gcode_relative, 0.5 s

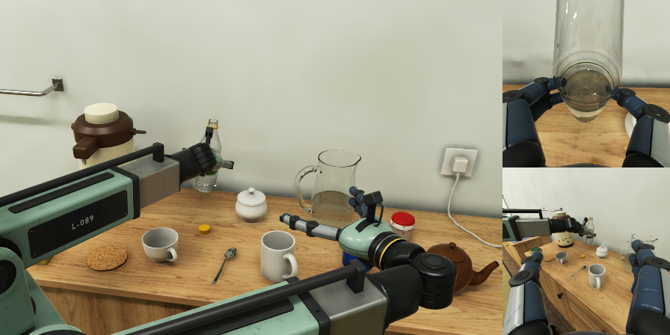R 567 -78 307, 20 98 -7, 98 -20 2, 126, tips 0 -75 146, 12 74 147, -12 74 147. L 698 440 157, 58 67 -46, 69 -71 -16, 52, tips 0 35 138, 12 -34 136, -12 -34 135. Camera -32 -554 779, 59 66 -46, 75 -66 2

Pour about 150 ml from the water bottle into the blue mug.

T2 G91 G1 X9.9 Y-112.4 Z16.8 A12.3 B9.9 C-4.3 S37.4
